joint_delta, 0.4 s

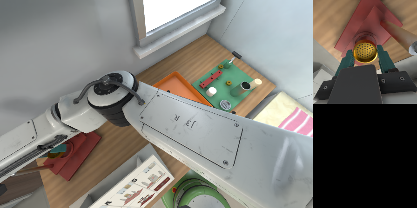R joints -33 72 -86 76 72 -89 110, 592 569 124, 0 0 -100, -2 -100 0, 57. Torso joints 525. Base. Head -17 69. Camera 496 179 570, 35 -11 -93, -30 -96 0

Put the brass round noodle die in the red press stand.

R497475490478479523487489 B500500500 E500500
